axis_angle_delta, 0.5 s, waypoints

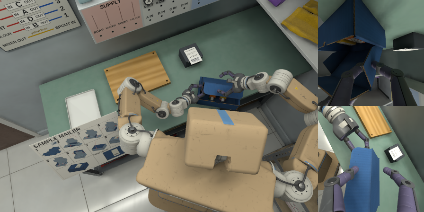R 467 -9 221, 23 61 -76, 92 11 37, 60, tips 0 -38 146, 0 38 147. L 471 79 126, 84 -40 -38, 42 91 0, 0, tips 0 8 144, 0 -7 146. Base. Camera -98 104 1173, 35 15 -93, 30 -95 -4

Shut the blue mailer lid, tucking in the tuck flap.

right position: 0.2 -0.1 -1.2; rotation: -0.19 -0.88 -0.43 0.6; gripper: 6.0; thumb: 0.0 -0.1 0.0; index: 0.0 0.1 0.0
left position: 0.0 -0.1 -0.1; rotation: 0.34 0.94 -0.06 0.4; thumb: 0.0 0.1 0.0; index: 0.0 -0.1 0.0
base: 0.0 0.0 0.0
